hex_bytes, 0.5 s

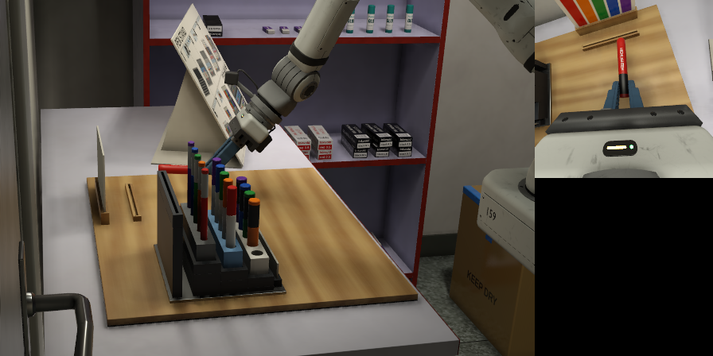R -76 559 1515, -65 74 -15, -12 10 99, 15. Base. Camera 630, 2 36 93, 100 -4 0

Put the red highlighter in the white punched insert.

9415A966C8128A7C84FEF800800800
